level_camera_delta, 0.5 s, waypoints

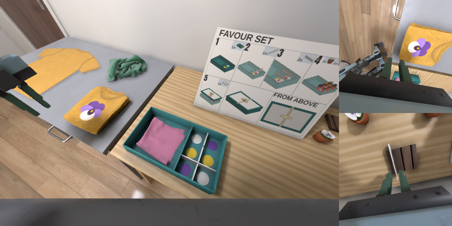R 726 363 260, -1 100 2, -90 -1 44, 20. L -356 261 213, 15 99 -7, 43 0 90, 20. Base. Head 0 53. Camera 431, 0 80 60, 100 0 0

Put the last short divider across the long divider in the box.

R500537500500500500498 L500500500 B500500500
